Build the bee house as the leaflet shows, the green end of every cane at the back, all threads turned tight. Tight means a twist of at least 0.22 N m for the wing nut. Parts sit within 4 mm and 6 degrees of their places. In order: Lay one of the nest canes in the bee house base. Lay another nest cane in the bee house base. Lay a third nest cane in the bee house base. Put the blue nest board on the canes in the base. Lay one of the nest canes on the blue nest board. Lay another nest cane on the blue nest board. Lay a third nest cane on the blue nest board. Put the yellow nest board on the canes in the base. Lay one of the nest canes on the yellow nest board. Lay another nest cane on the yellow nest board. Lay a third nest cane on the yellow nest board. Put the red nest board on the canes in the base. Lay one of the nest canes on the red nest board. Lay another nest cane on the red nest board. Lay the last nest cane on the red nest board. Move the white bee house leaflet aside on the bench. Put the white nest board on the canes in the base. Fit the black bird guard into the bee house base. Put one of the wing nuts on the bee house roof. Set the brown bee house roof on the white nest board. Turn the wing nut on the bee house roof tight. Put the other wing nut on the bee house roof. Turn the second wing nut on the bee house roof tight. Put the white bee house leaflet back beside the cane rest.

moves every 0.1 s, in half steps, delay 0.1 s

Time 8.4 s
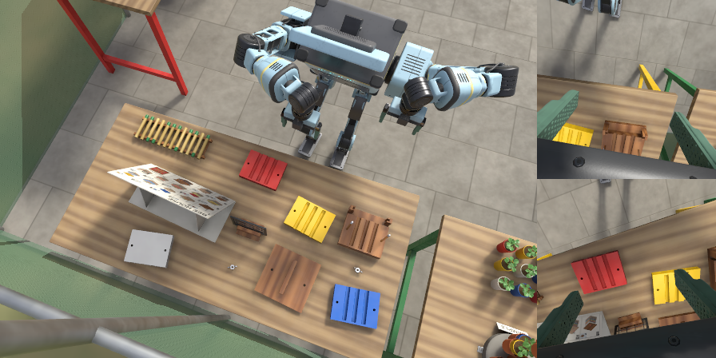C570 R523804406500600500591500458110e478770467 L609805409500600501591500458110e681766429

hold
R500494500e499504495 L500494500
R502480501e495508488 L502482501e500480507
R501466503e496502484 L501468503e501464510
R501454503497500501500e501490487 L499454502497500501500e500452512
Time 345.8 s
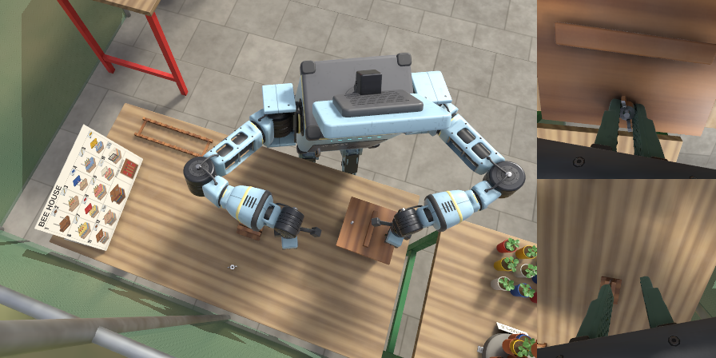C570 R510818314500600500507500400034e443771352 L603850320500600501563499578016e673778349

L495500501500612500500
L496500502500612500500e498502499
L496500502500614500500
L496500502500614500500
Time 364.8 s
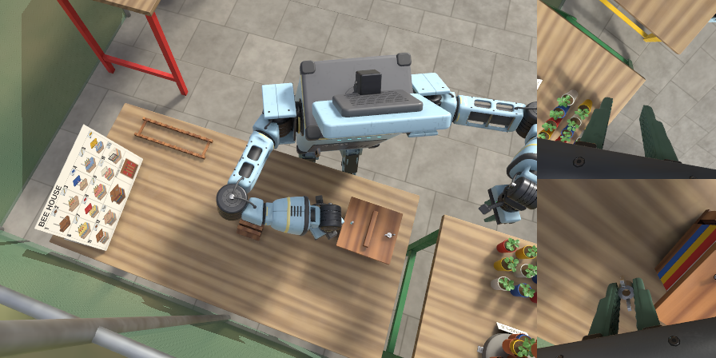C570 R545842324500600500585500553017e469780333 L671808330500600500494500600034e707773396

R594464529500438500500e595474476
R588470527500444500500
R565486519500458500500
R533508510500478500500
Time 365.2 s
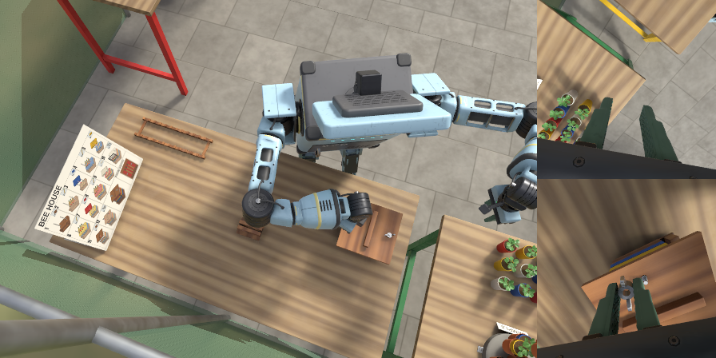C570 R566834331499600500551500586017e489775328 L671808330500600500494500600034e707773396

R512516503501492498500
hold
hold
hold
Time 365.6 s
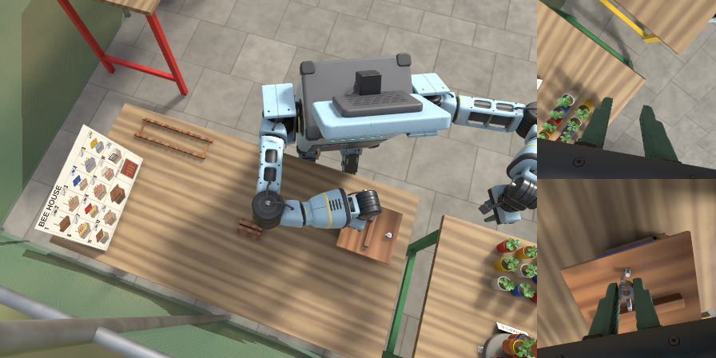C570 R571836332500600501542500591017e494776327 L671808330500600500494500600034e707773396

R499502502500498500500
R499508502500490500500
R500516500500480500500
R500522500500470500500
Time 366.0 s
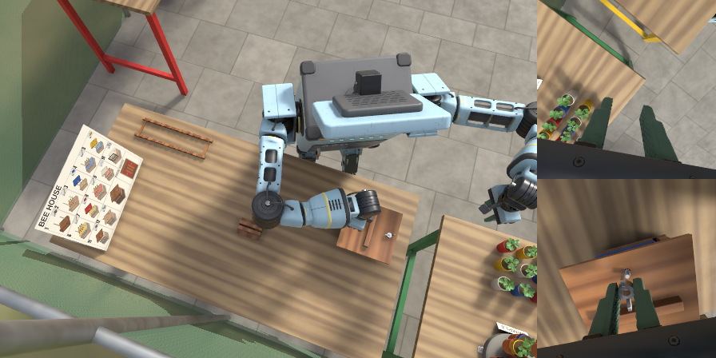C570 R571837332500600500537500593017e494777327 L671808330500600500494500600034e707773396

R500524500500464500500
R501526503500464500500
R501528503500470500500
R501524503500482500500
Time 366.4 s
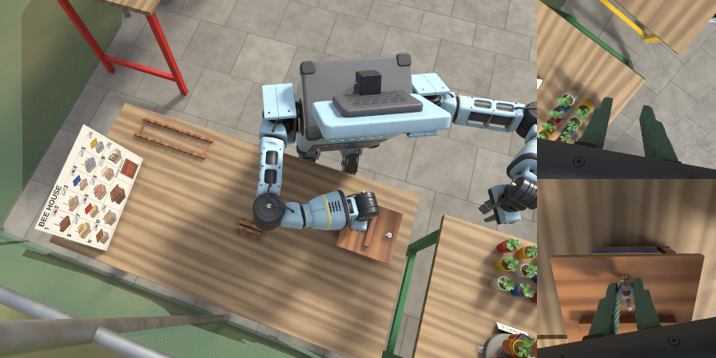C570 R571844333500600500509500600017e494781326 L671808330500600500494500600034e707773396

R500516500
R500510500
hold
hold
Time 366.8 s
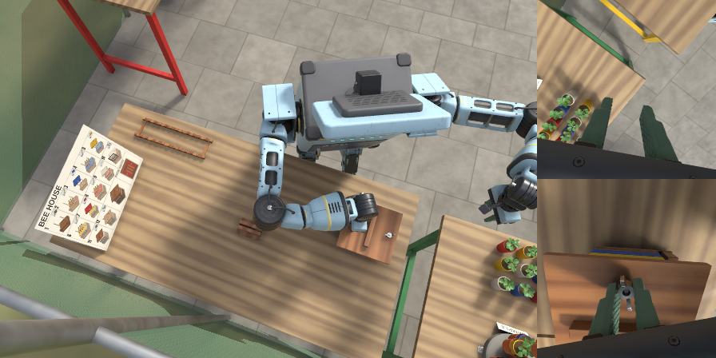C570 R571846333500600500507500600017e494783326 L671808330500600500494500600034e707773396

hold
R500504500
R500508500
R500510500
R500508500500508500500
